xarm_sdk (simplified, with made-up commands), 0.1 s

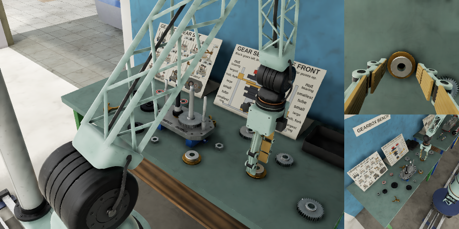R 649 -47 49, 0 0 -100, 100 0 0, 72. Camera -160 -394 798, 61 57 -55, 69 -73 0
arm.set_servo_cartesian([649.2, -46.7, 49.2, -179.9, -0.1, 90.2])
arm.set_gripper_position(349)

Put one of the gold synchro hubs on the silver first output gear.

arm.set_servo_cartesian([648.3, -47.3, 36.2, -179.9, -0.2, 90.1])
